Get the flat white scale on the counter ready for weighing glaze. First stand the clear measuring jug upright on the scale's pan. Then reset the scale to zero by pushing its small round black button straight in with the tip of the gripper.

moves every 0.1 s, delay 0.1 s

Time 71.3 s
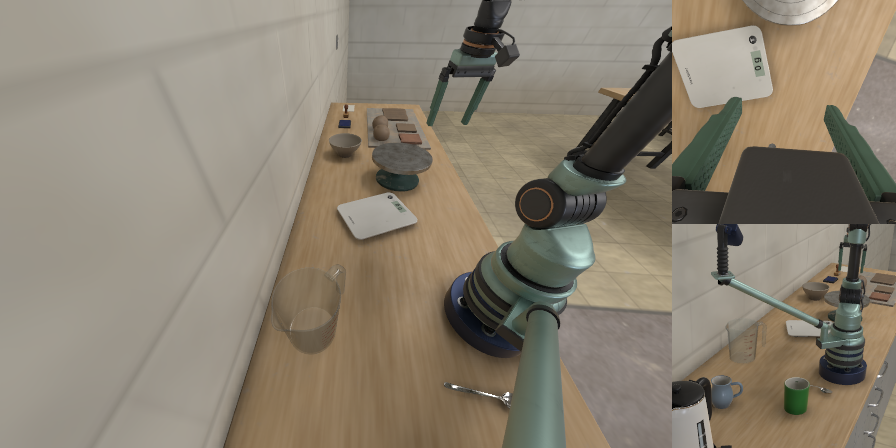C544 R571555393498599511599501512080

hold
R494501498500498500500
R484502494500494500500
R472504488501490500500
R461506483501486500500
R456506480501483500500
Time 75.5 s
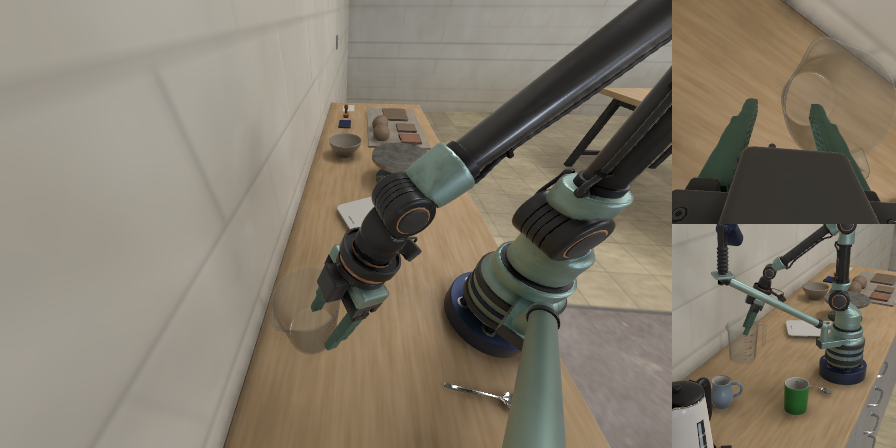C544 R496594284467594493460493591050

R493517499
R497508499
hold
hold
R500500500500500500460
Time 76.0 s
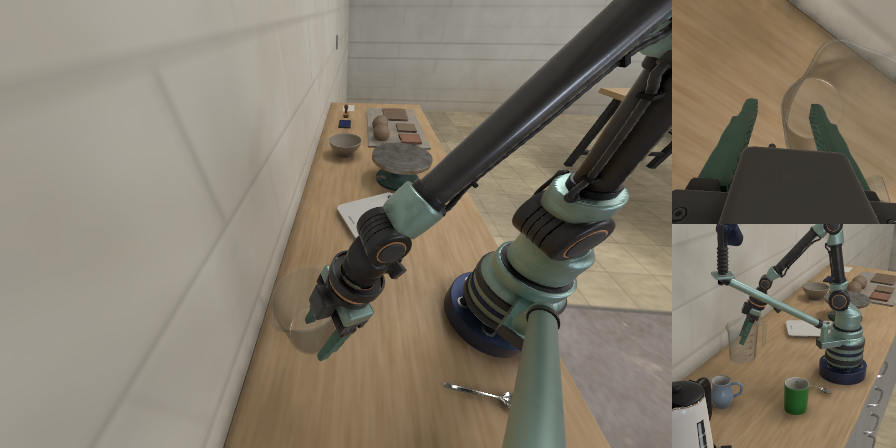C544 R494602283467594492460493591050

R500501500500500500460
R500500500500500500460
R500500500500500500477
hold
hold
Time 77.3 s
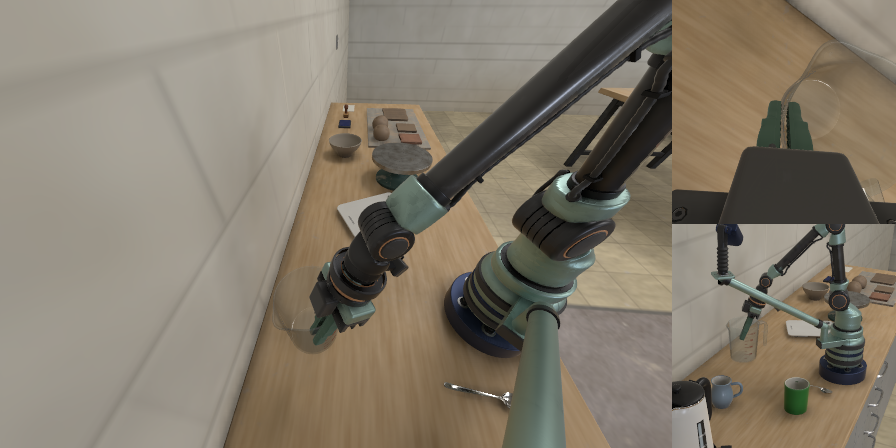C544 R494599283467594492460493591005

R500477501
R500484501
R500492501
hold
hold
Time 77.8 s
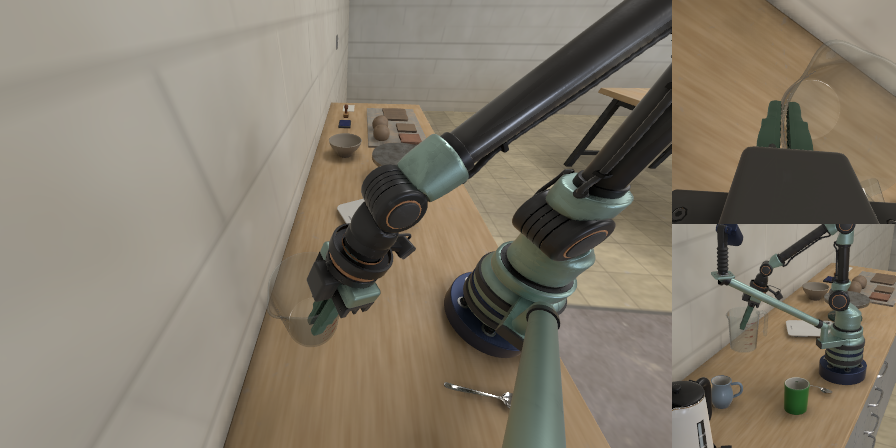C544 R494589283467594492460493591005

hold
hold
hold
R499500502
R498500502
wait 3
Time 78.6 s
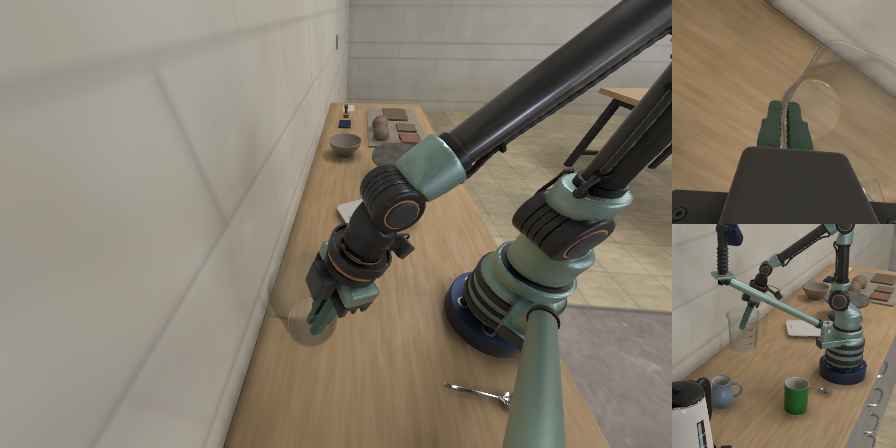C544 R493590283467594492460493591005

R502497511500503500500
R504495522500506500500
R507494536500510500500
R509494547501514500500
R510494555501516500500
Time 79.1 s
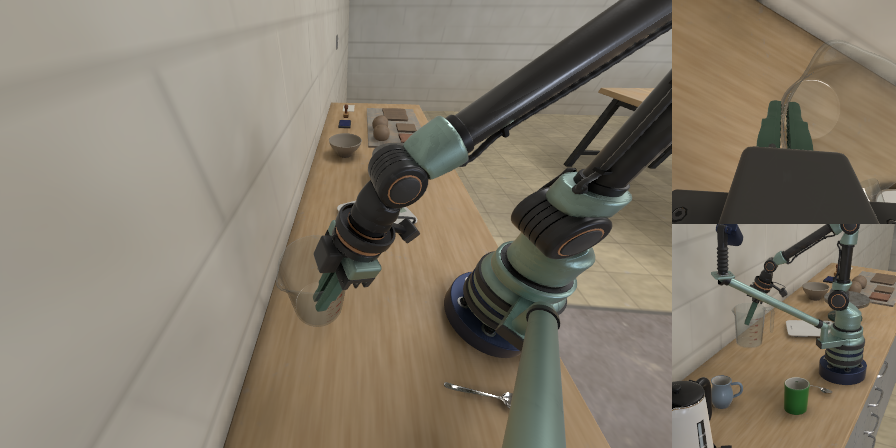C544 R496587294466594496471493595005

R511495559501518500500
R513496561501519500500
R514497562501519500500
R515498563501520500500
R516498563501520500500
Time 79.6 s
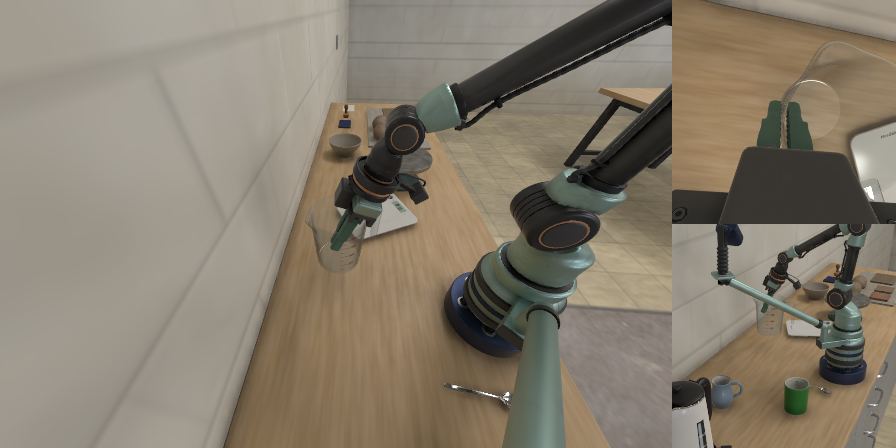C544 R502585323467594508504493600005

R518499562501520500500
R520501561501519499500
R521502561501519500500
R522503560501519500500
R521506555501517500500
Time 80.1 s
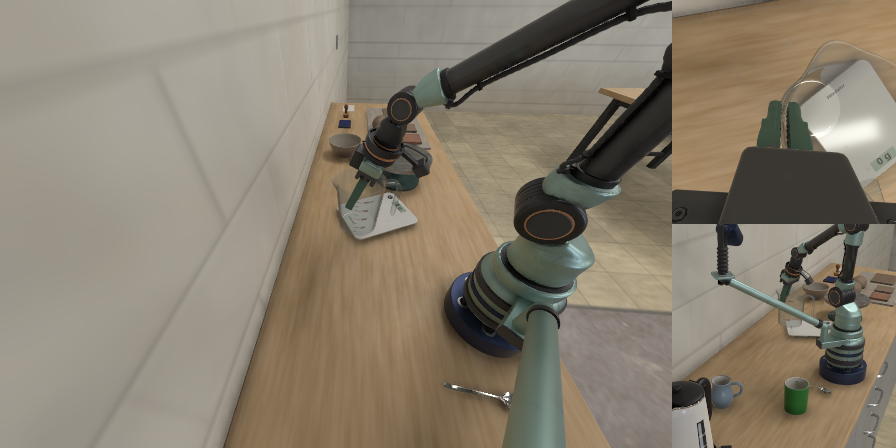C544 R511586353471594519539493592005

R520508549501514500500
R516509537501510500500
R511509524500506499500
R506505513500503499500
hold
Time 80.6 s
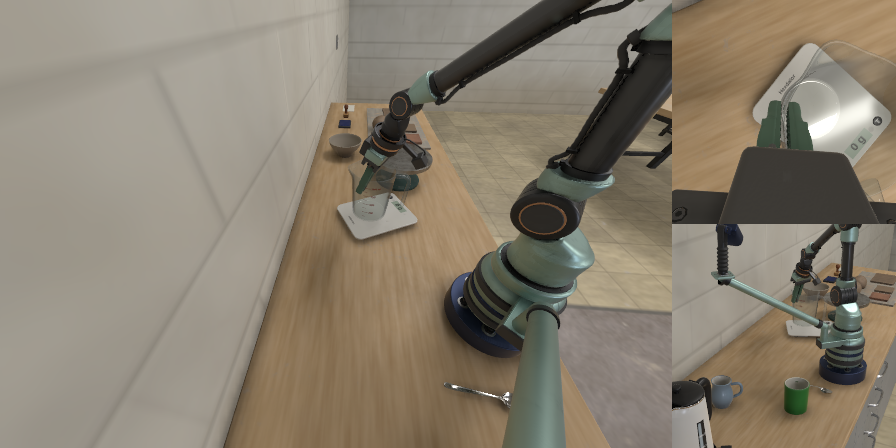C544 R519590372476594524556493582005

hold
R501500501
hold
hold
R502500500
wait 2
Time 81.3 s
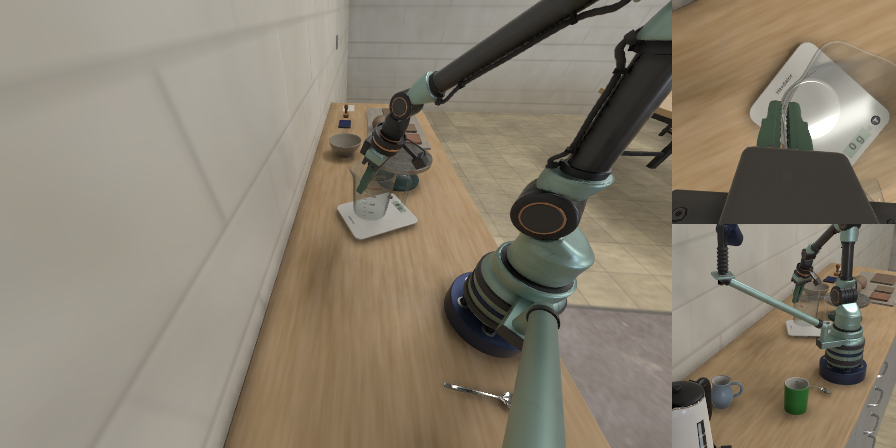C544 R519591372476594524556493582005

R501499501
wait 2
R502505502
R502511502
R502513502500501500500
R502512501
R502510501
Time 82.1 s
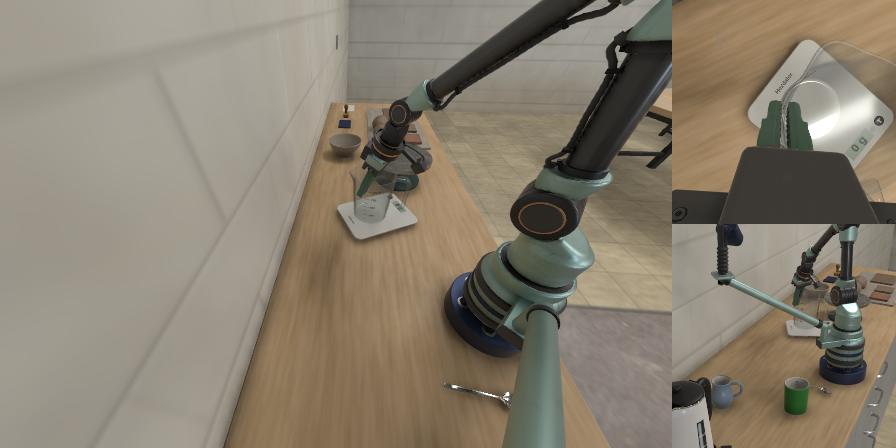C544 R519594373476594524557493582005

R501507501
hold
hold
hold
R500501501500500500525
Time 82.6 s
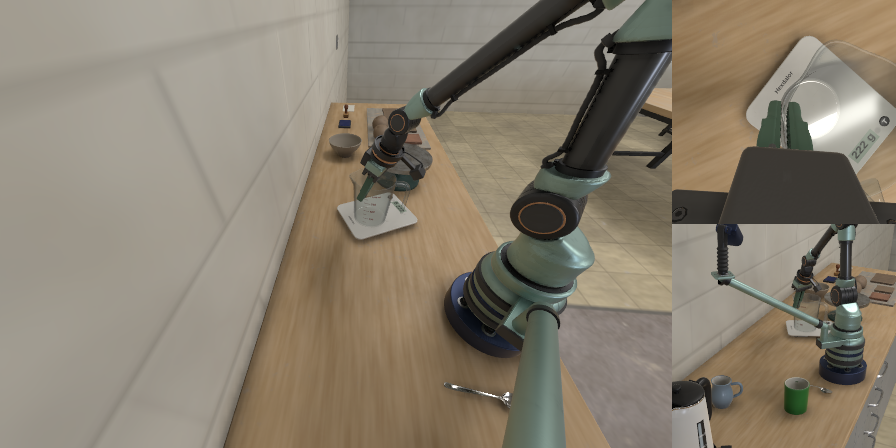C544 R520597373476594524557493582005

hold
hold
hold
hold
hold
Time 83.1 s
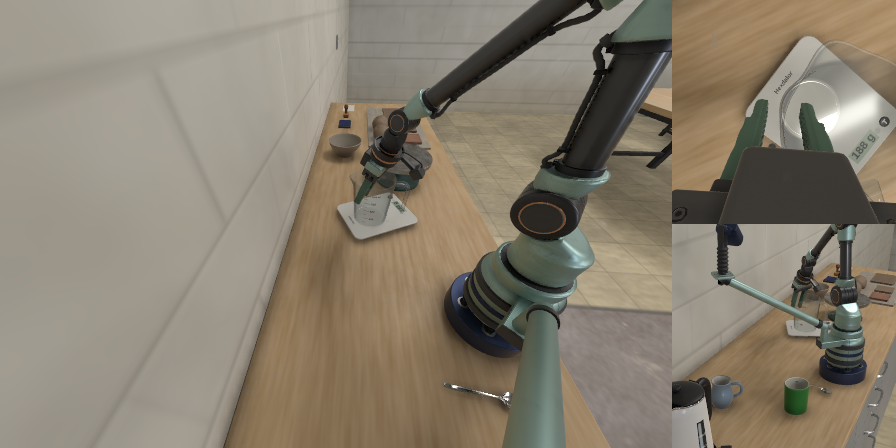C544 R520598373476594524557493582030

hold
hold
R500500499
hold
hold
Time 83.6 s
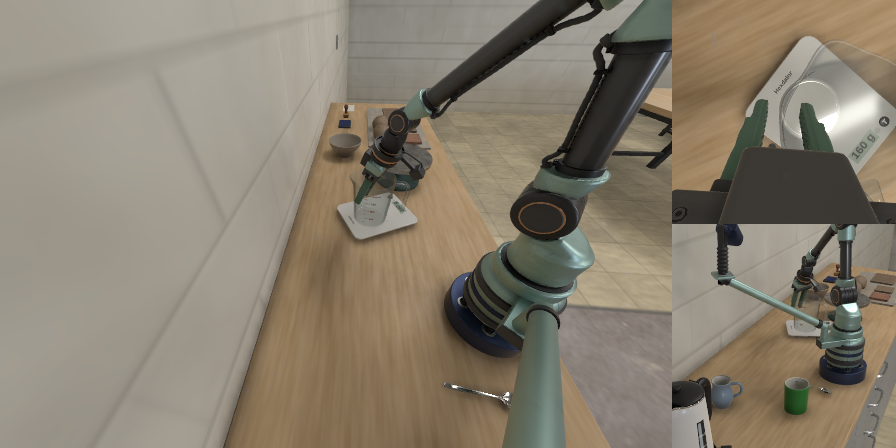C544 R520598373476594524557493582030

hold
R501487498
R503474497
R505465497
R508462499500501500500
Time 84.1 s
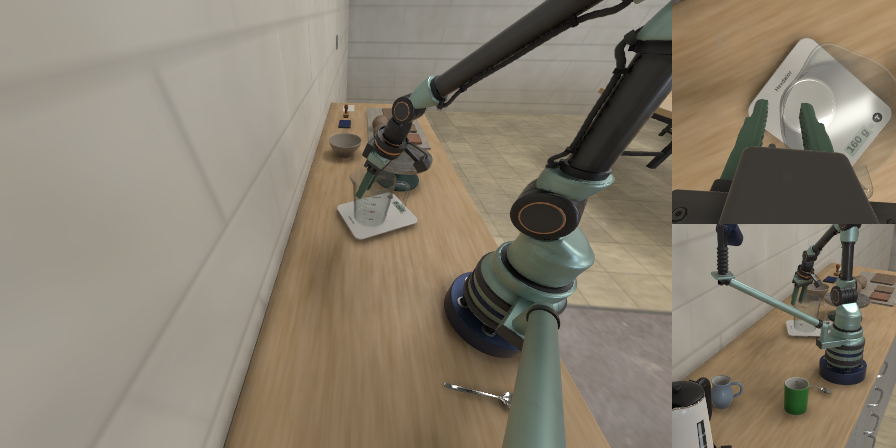C544 R520590372476594524557493582030

R513471508500505500500
R518483520500509500470
R523493529499514501500
R527498534499518501500
R529500537499519502500
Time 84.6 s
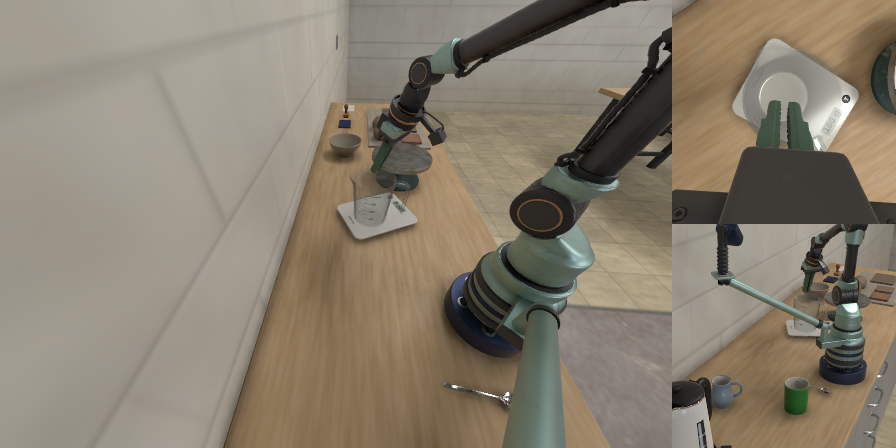C544 R529579381480594527570494571000

R530501538499519502500
R530502539500519502500
R531505539500518502500
R529514536500517502500
R526526532500514502500
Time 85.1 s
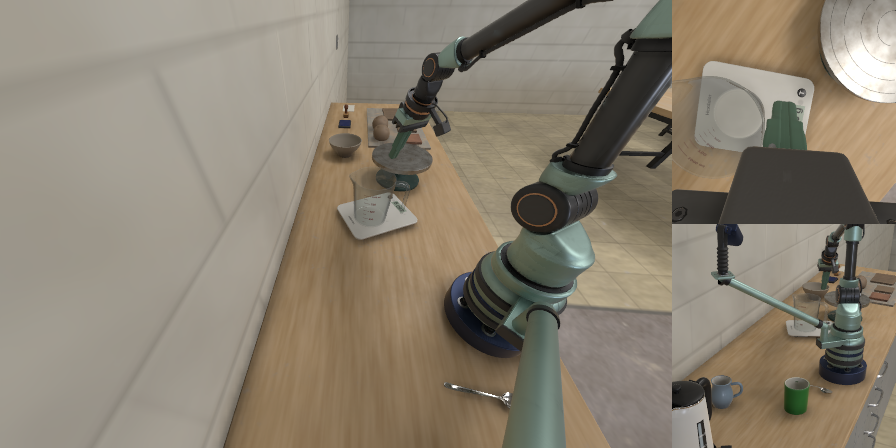C544 R544581401486594532590499543000

R518539522500509501500
R510549512
R505554505501501500500
R502552501
R500542499
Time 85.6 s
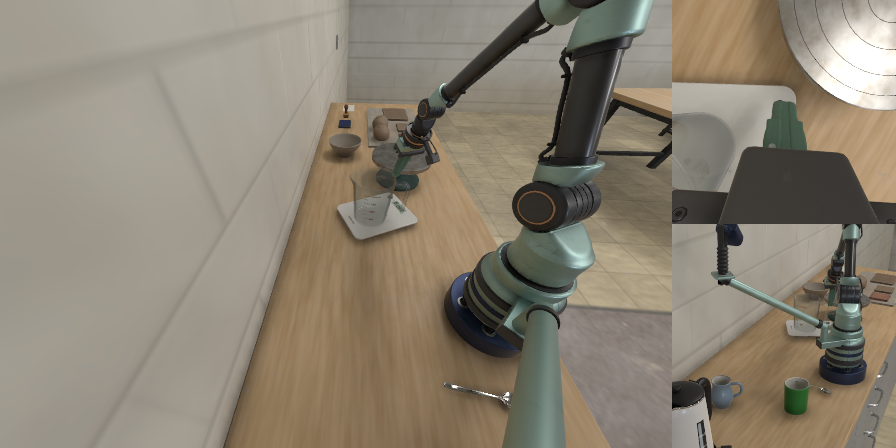C544 R551605409489594533595500532000

R500529500
R500514500
R500504500
hold
hold
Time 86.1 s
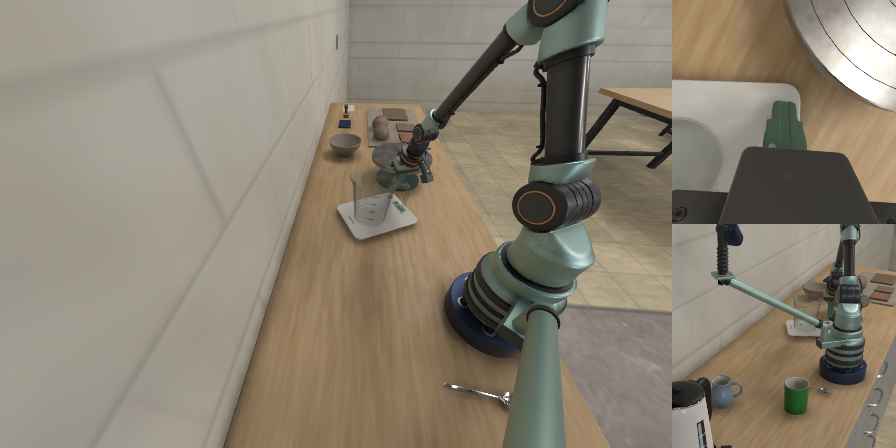C544 R551616408489594533595500532000

R499507500
R497513500500499500500
R498514500
R499512500
R500510500
R500508500
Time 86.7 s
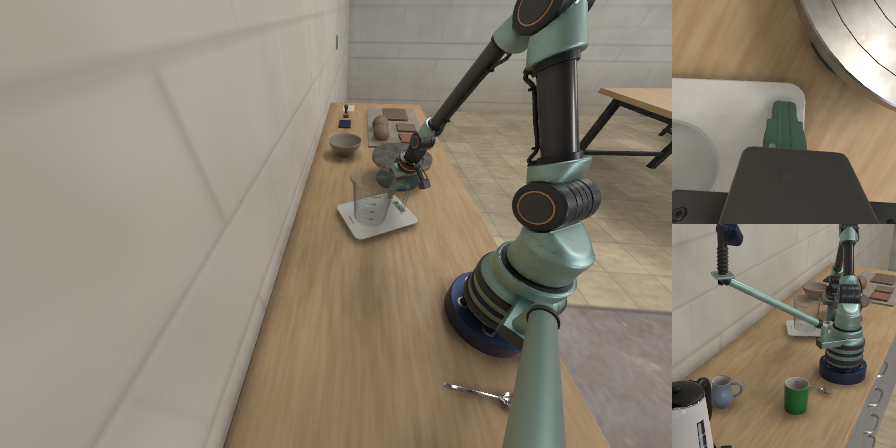C544 R550621408488594533594500533000

R500505500
hold
hold
R500503500
R500504500
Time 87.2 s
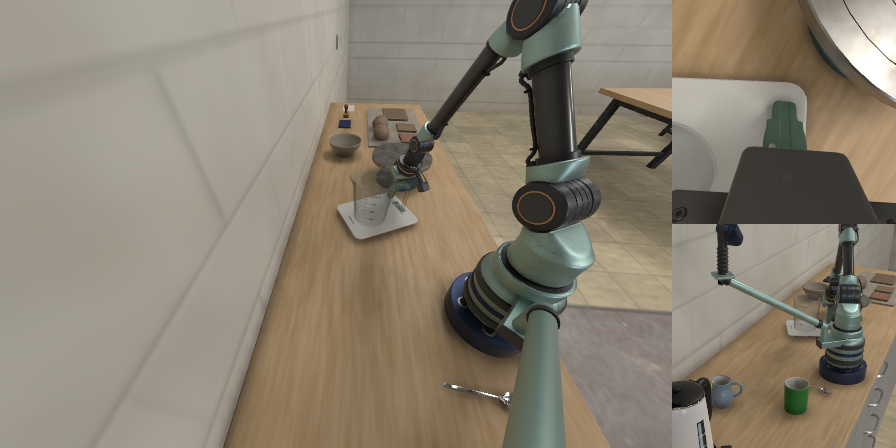C544 R550623408488594533594500533000

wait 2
R501495499
R502486498
R506474496500501500500
R509465493500502500540
R512461491499503500540
R514461490499503500540
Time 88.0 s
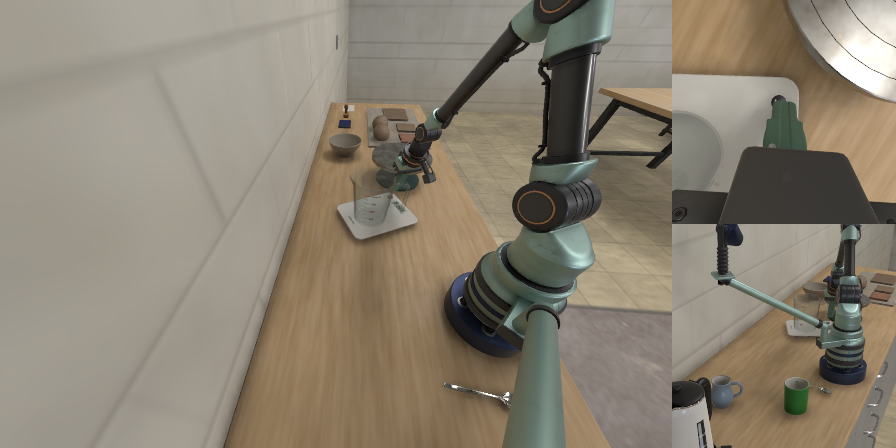C544 R552613406489594534595500532000

R515462489499503500540
R516463489499503500540
R516463489499503500537
R517463488499503500500
R517465488499504500500
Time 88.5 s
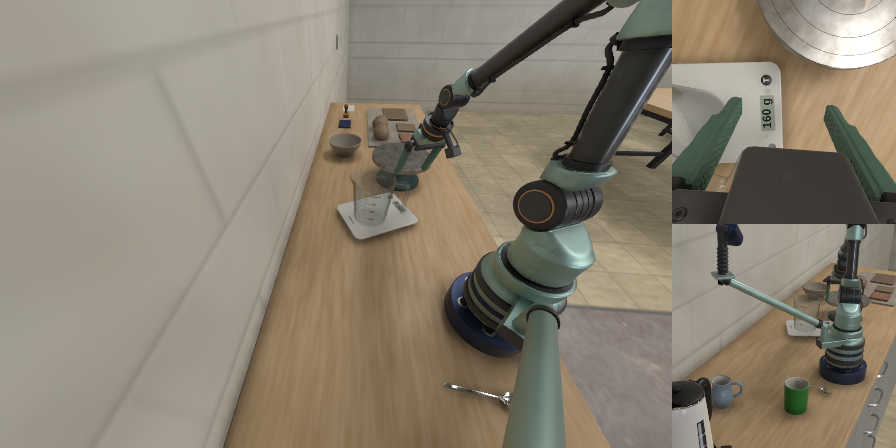C544 R560592400491594533597500526080

R516468489499504500500
R513475492
R509483495499502500500
R505491498
hold
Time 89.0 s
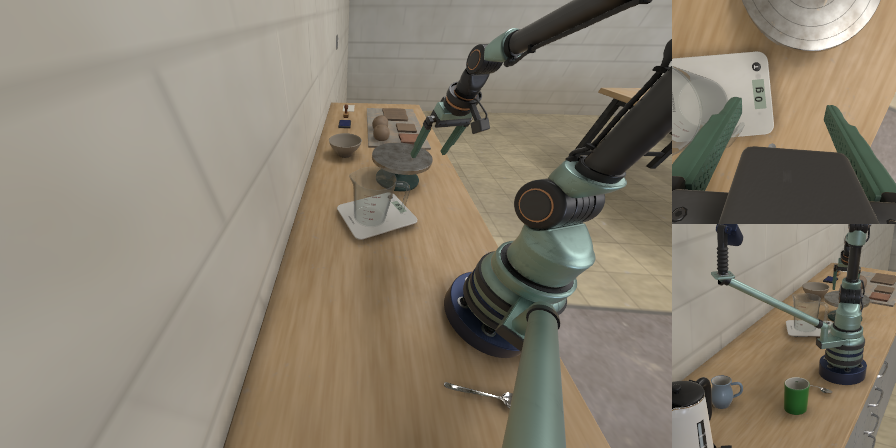C544 R567576395493594532598500520080

hold
hold
hold
hold
hold
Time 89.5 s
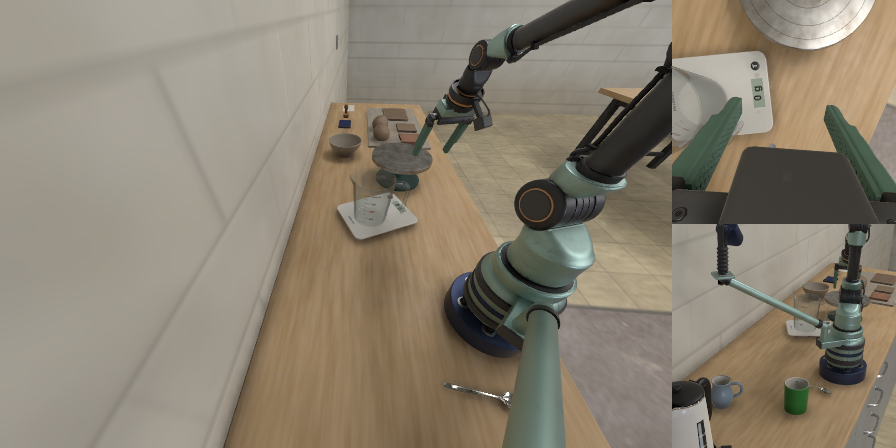C544 R567575395493594532598500520080

hold
hold
hold
hold
hold
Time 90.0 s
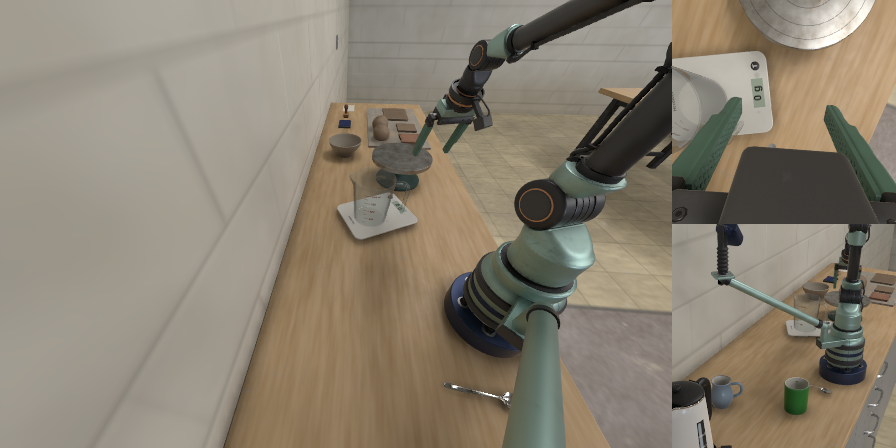C544 R567575395493594532598500520080

done
